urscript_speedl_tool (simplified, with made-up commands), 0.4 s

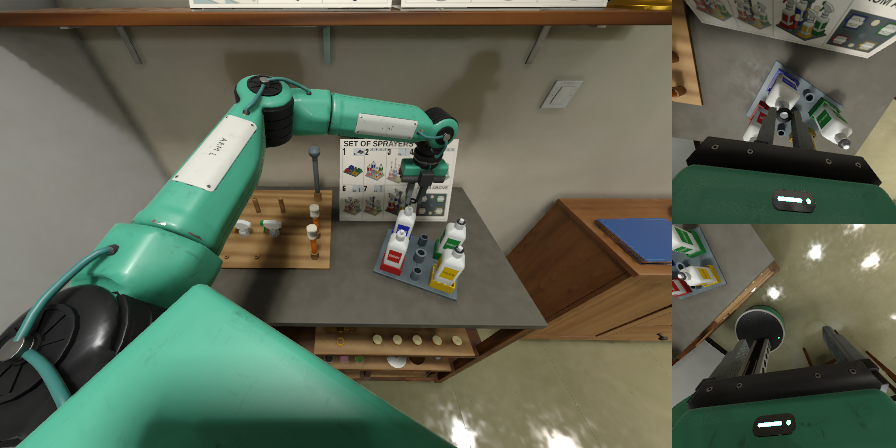R 513 194 87, 0 100 0, 87 0 -49, 110. L 227 424 513, -1 100 0, 100 1 -1, 23. Base. Head 29 46. Camera 1487, 0 72 70, 100 0 0

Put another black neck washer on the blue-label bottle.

right: speedl(in_tool([0.000, 0.000, 0.000, 0.00, 0.00, 0.00]), a=5)
right: rq_move(0)
left: speedl(in_tool([0.001, -0.006, 0.000, 0.00, 0.00, 0.00]), a=5)
left: rq_move(207)
set_base([0.000, 0.000, 0.000])
set_head([0.00, 0.00])
